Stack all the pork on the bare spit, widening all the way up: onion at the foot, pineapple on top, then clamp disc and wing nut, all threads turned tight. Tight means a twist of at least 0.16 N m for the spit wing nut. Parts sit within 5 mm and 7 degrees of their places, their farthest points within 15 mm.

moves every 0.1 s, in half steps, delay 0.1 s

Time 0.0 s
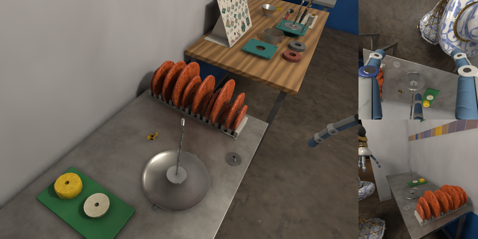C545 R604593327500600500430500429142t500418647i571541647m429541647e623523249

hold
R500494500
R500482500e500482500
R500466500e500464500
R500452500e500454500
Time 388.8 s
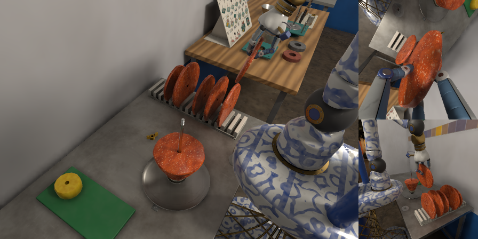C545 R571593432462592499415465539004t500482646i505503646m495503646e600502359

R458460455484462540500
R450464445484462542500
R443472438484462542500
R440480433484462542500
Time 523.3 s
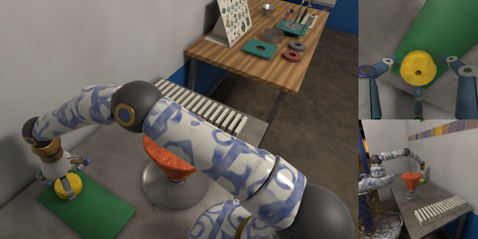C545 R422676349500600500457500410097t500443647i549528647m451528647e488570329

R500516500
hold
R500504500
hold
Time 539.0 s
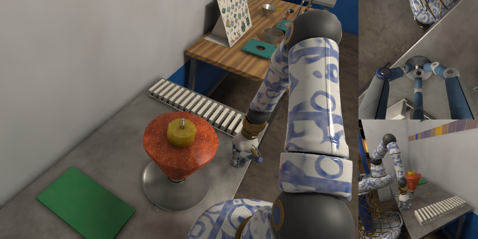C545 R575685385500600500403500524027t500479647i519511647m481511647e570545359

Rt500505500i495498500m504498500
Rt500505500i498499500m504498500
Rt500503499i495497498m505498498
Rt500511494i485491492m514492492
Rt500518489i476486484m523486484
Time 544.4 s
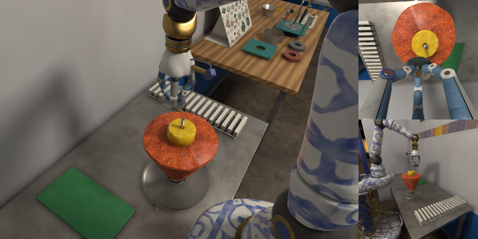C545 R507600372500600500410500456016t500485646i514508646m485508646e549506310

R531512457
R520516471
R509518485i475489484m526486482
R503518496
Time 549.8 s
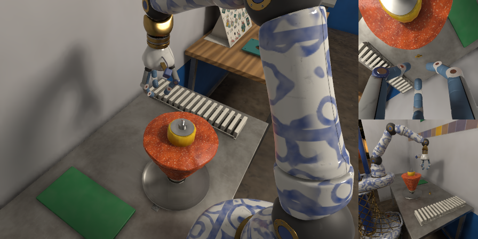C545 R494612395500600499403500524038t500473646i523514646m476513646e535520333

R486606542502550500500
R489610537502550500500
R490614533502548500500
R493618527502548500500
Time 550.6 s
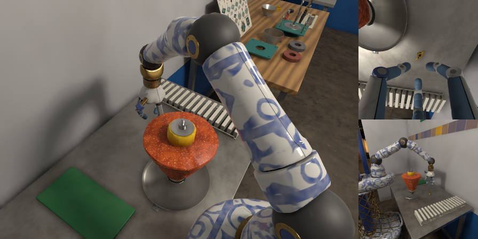C545 R489656410501600499441501581038t500473646i523514646m476513646e519549351

R497558506502524502500
R497534504502514502500
R500516502
hold
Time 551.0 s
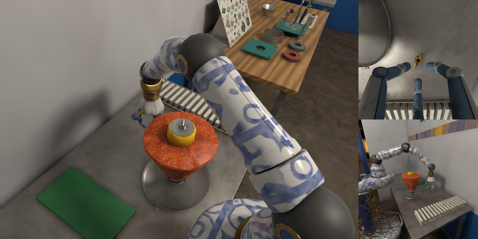C545 R488669411500600499458501591038t500473646i523514646m476514646e516558354

hold
hold
hold
hold
R500506500500498500500
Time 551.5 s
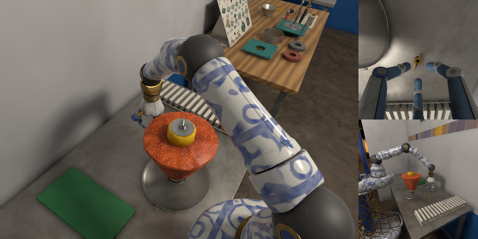C545 R488670411500600500458500591038t500473646i523514646m476513646e516558354

R502516500500494500500
R502528500500490500500
R502536500500488500500
R502542498500490500500
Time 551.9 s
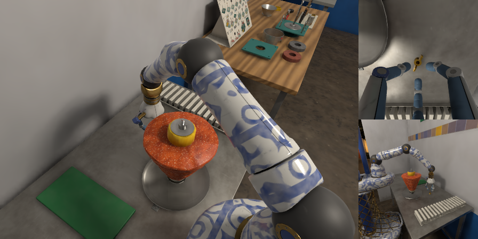C545 R488674411500600500454500589038t500473646i523514646m476514646e516561355

R502542500500494500500
R502538500
R502532500
R500524500
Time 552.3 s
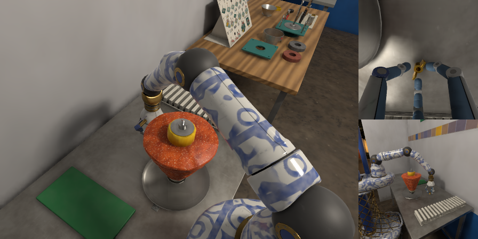C545 R488683411500600499450501587038t500473646i523514646m476514646e516567356

R500516500
R500508500
hold
R500504498
Rt500504500i497498500m503499500
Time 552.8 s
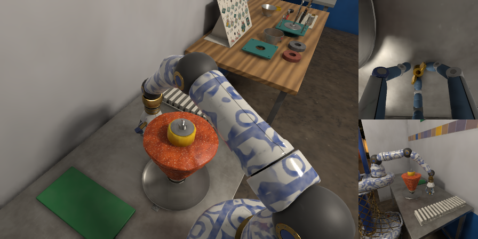C545 R488685412500600500450500587037t500473646i523514646m477513646e516570357

hold
Rt500504500i497498500
Rt500504500i497498500m503498500
Rt500504500i497498500
Rt500504500i497498500m503498500
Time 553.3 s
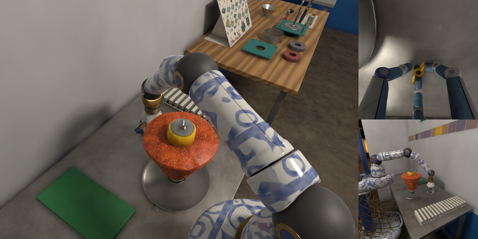C545 R488685411500600500450500587031t500477646i520512646m479512646e516570357

Rt500504501i497498501m503498501
Rt500504501i497498501
Rt500505500i496498500m503498500
Rt500506500i495497500m504498500
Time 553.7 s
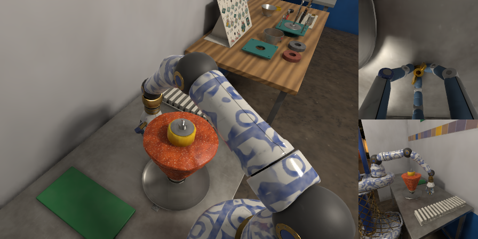C545 R488685411500600500450500587023t500482647i517510647m482510647e516570357

Rt500501500i495497500m505497500
Rt500504498i497497498m503498499
Rt500507496i493495495m506496496
Rt500511494i489493493m508495494
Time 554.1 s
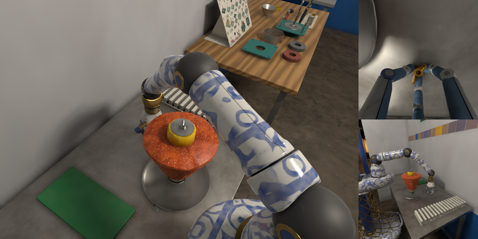C545 R488685411500600500450500587019t500482648i515509648m485509647e516570357

Rt500510495
Ri490492495m507495496
Ri491492495
hold
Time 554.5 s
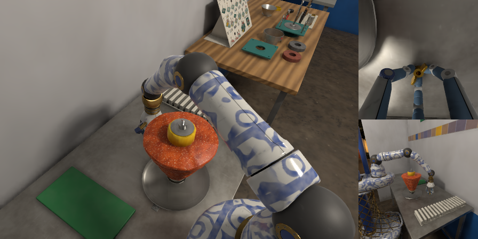C545 R488685411500600499450500587016t500484646i514510646m487508645e516570357

hold
hold
Ri491491495
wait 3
R500498500
R500492500i492490494m506495497
R500482500
R500468500t500507497i494492496m502498499
R500454500i495492497
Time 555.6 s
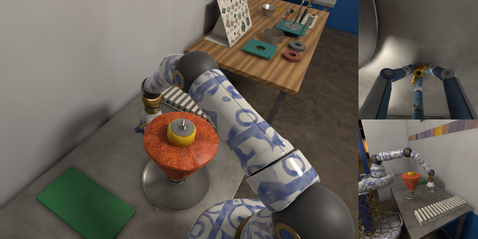C545 R488684411500600500450500587016t500484646i514509646m487508645e516568357

R502440500
R504424499t500509496i494492496m503497498
R505412495i492491495m504496498
R510400490t500510496i491490495m505495498
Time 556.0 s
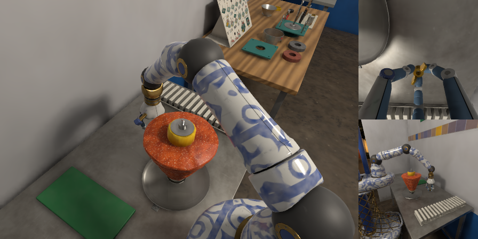C545 R488672411500600500450500587017t500484646i515509646m486508645e517559354

R513392486i491490494m505495497
R518386481
R523384478
R525384476
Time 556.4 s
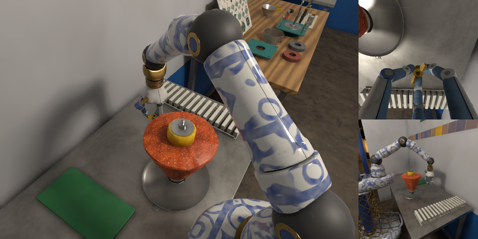C545 R491650408499600500450500587017t500483647i515509646m487508645e521542348

R528384473
R530386469
R535386466
R540388461m504496498
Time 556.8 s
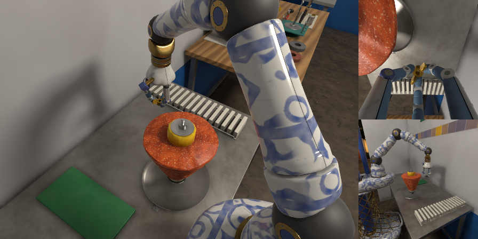C545 R497626403499600500450499587017t500483647i515508646m487508645e528527337

R546394454
R551402449
R556412444
R561430439
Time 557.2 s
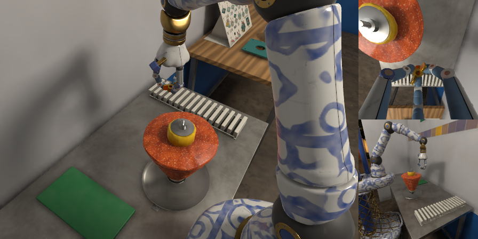C545 R506604393499600500450499587017t500483647i514508646m486508645e538514324

R564448435
R564476435
R559504440498498498500
R544524454
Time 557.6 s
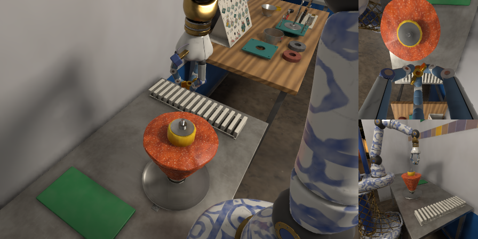C545 R518594380499600500450499587017t500483647i514508646m486508645e548506308

R529530467i492490495m503496498
R516524483
R507516493
hold
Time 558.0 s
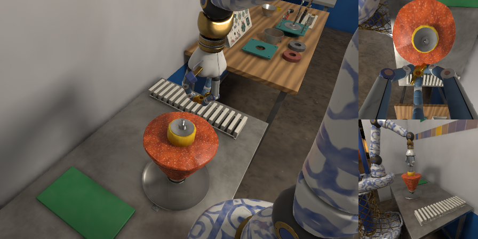C545 R525599372500600500450500586017t500483647i514508646m486507645e551504303

hold
hold
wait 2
R491502494
R482506486
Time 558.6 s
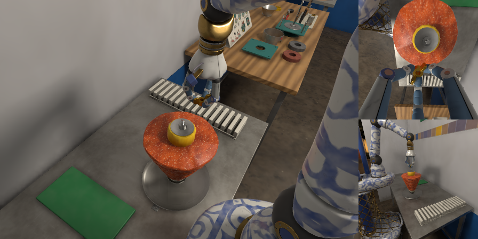C545 R525600372500600499450500586017t500483647i514508646m486507645e551504303

R468510475
R459512470t501511495m502496499
R456514467
R459516470
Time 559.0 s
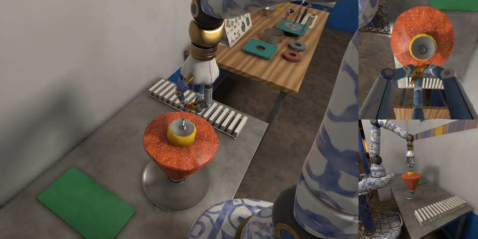C545 R519602368500600500450500586017t500483647i514508646m486507646e550504302

R472516478
R484518487
R495518495
R500516500
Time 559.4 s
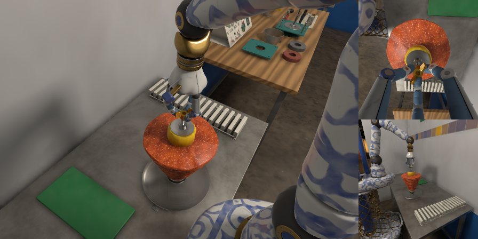C545 R513605363500600500450500586017t500483647i514508646m486507646e549504302

R500514500
R500514502
R500512500
R500508502
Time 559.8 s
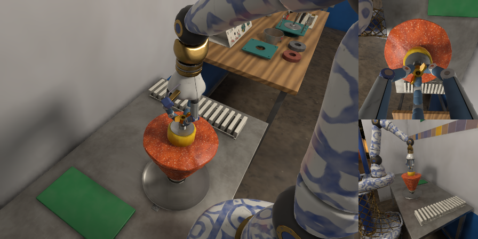C545 R513609363500600499450501586017t500483647i514508646m486507646e548504303

hold
hold
R500504502500518500500
R500504502500540500500
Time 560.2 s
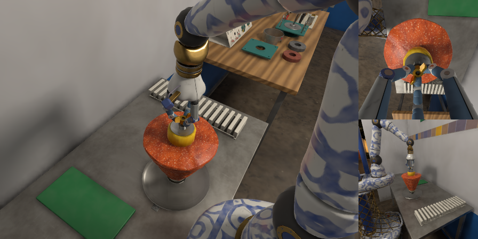C545 R513609363500600499451501587017t500483647i514508646m486507646e548505304

R500504502500562500500
R500504500500578500500
R500504500500586500500
R500504502500588500500
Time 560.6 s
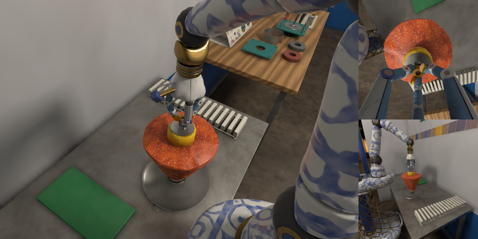C545 R513609363500600499495501600017t500483647i514508646m486507646e548505303

R500504502500588500500
R500504500500588500500
R500504500500588500500
R500504500500586498500t501512495i493492496m502495498
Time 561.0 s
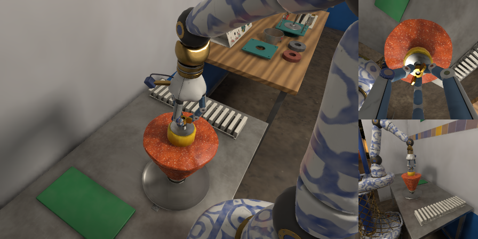C545 R513609363499600499554501584017t500483647i514508646m486507646e547504303

R500504502500570498500
R500504502500552500500
R500504502502530500500
hold
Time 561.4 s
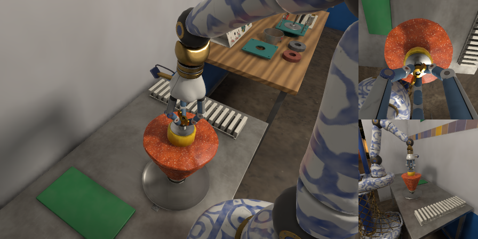C545 R513609363499600499585501552017t500483647i514508646m486507646e547504302

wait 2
R502502502t500506497i497495498m501497499
R504502503t500501500i500500501m501500500
R505500505t500499500i501500500m499501500
R507498505t500499500i502501500m498501500
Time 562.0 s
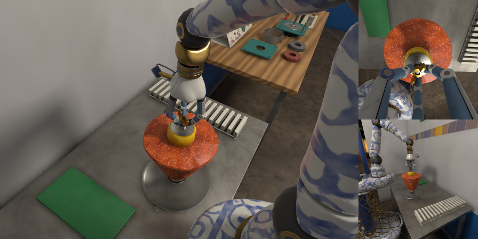C545 R514609363499600500586501550018t500482647i514508646m485507646e547504302

R509498506t500499499i502501499m497502500
R509496506t500499499i503502500m497502500
R509496508t500494498i508505500m493505500
R509496508t500489498i512507501m488507501
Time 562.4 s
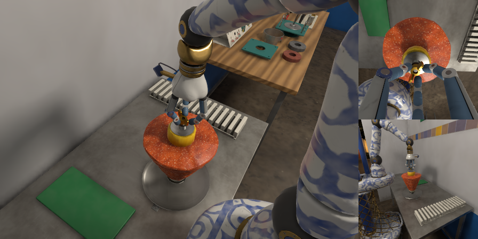C545 R515609363499600500586501550026t500475648i517510646m482509646e548504302

R509494506t500483498i516509501m485509501
R509494504t500483498i513508501m487508501
R506496503t500492500m492505500
R504498503t500500501i504502500
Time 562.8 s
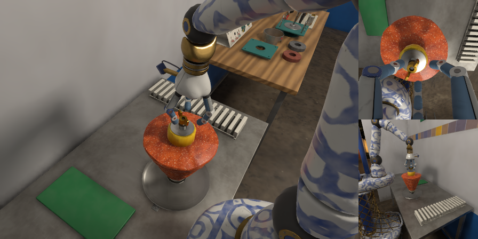C545 R517608364499600500587501550062t500457646i532519647m468518647e548504302

Rt500504501
hold
hold
hold
R497500506
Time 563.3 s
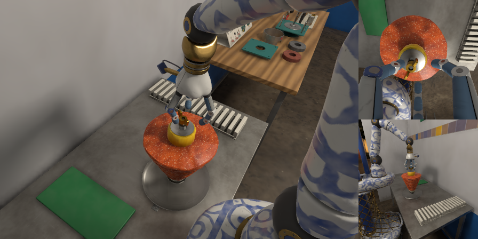C545 R517608365499600500587501550064t500460647i534520647m465520647e548504302

R495500513
R495500524
R499500528
R510500533
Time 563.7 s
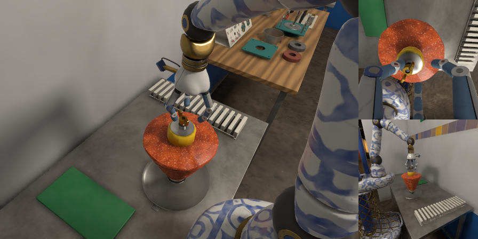C545 R516608368499600500587501550064t500460647i534520647m465520647e547505304

R522500533
R534500523
R541500510
R542500492
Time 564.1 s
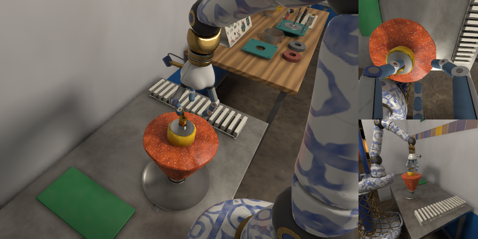C545 R521608373499600500587501550065t500458647i534520647m465520647e546506307

R537500477t500503500
R527500467
R512500460t500503500
R494500458
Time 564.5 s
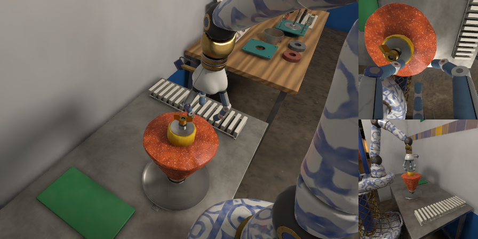C545 R528608369499600500587501550063t500461647i534520647m465520647e550504303

R481500462
R467500471t500499500
R458500484t500498500
R457500502t500497500
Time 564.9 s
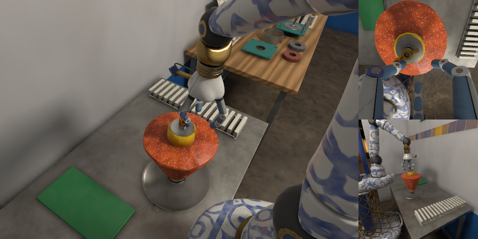C545 R523608362499600500587501550061t500463646i534520647m465520647e552503298

R460502519t500496500
R470502531
R482500539t500497500
R500500543t500498500
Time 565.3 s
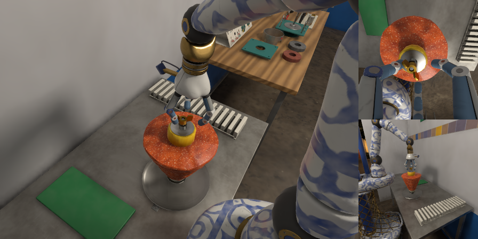C545 R516608366499600500586500550064t500460646i534520647m465520647e548504302

R514500542
R528500532
R539500520t500502500
R544500505
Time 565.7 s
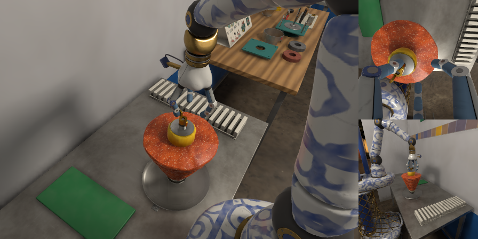C545 R519608373499600500586501550066t500457647i534520647m465520647e545506307

R543500490t500504500
R534500474t500505500
R523500464
R506500458t500504499
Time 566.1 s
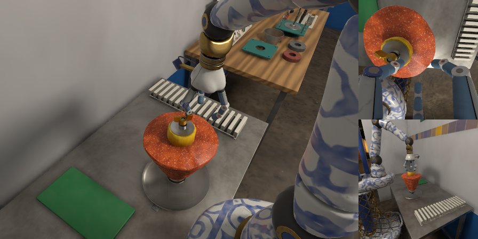C545 R527608370499600501587501550064t500460647i534520647m465520647e549505304

R492500458
R476500465
R465500473t500498500
R457500490t500496501
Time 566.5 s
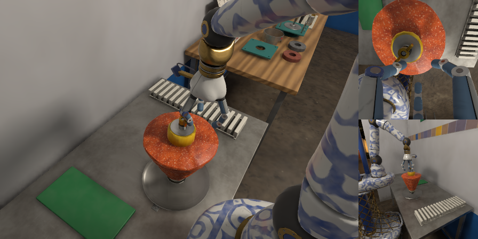C545 R525608363499600501587501550061t500464646i534520647m465520647e552503299

R458500504
R463500521t500495501
R471502533
R486502542t500496501
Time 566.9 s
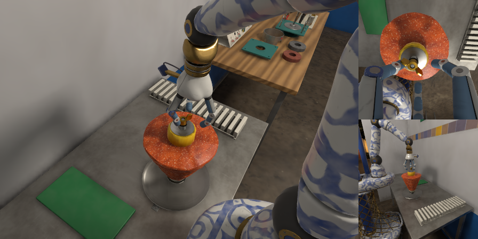C545 R517608364499600500586500550063t500461646i534520647m465520647e549504301

R504500544
R521500539
R531500529t500501500
R538500516t500503499
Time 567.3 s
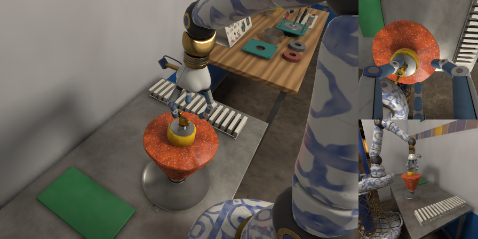C545 R518609372499600500586501550066t500456647i534520647m465520647e545506307

R542500502t500504499
R542500486t500505499
R534500472t500505499
R518500461t500505499
